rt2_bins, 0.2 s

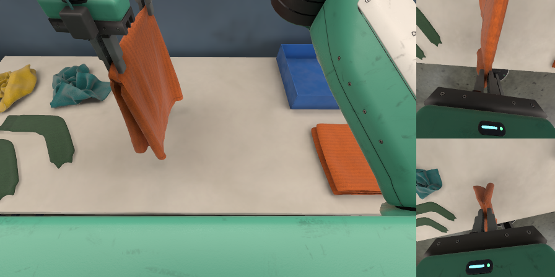R 662 153 423, 0 0 -100, -10 -100 0, 8. L 446 176 424, 0 -1 -100, -10 -99 1, 8. Base. Head 0 57. Camera 126 3 669, 54 0 -84, 0 -100 0

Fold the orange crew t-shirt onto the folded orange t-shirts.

0 125 112 128 128 128 103 238 129 135 128 128 126 103 238 128 128 128 128 128
